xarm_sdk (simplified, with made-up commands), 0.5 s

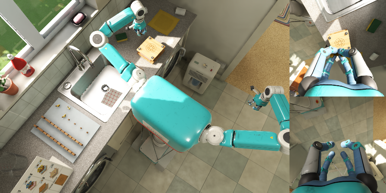R 420 -383 229, 0 0 -100, 50 -86 0, 26, tips 0 -20 123, 20 0 123, 0 20 123, -20 0 123. L 329 485 352, 1 0 -100, -49 87 0, 9, tips 0 8 122, 10 0 123, 0 -14 124, -11 0 123. Base. Camera -312 -111 1438, 26 24 -93, 63 -78 -3
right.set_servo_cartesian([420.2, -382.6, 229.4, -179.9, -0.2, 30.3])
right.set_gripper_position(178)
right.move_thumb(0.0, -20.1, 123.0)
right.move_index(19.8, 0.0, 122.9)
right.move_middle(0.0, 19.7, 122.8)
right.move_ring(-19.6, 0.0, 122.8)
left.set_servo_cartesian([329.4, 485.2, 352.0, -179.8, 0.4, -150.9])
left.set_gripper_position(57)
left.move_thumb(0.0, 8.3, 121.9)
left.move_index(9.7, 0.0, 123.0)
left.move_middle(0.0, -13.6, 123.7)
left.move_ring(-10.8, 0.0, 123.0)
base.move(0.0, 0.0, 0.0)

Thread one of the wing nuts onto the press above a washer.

right.set_servo_cartesian([417.9, -382.1, 230.4, -180.0, -0.3, 30.3])
right.set_gripper_position(179)
right.move_thumb(0.0, -20.0, 122.6)
right.move_index(20.0, 0.0, 123.0)
right.move_middle(0.0, 20.0, 122.9)
right.move_ring(-19.8, 0.0, 122.9)
left.set_servo_cartesian([326.3, 485.3, 353.0, -179.6, 0.7, -150.9])
left.set_gripper_position(0)
left.move_thumb(0.0, -1.7, 115.9)
left.move_index(-12.3, -4.0, 109.0)
left.move_middle(0.0, 12.4, 105.7)
left.move_ring(12.1, -4.0, 108.0)
base.move(-1.5, -1.3, 1.2)
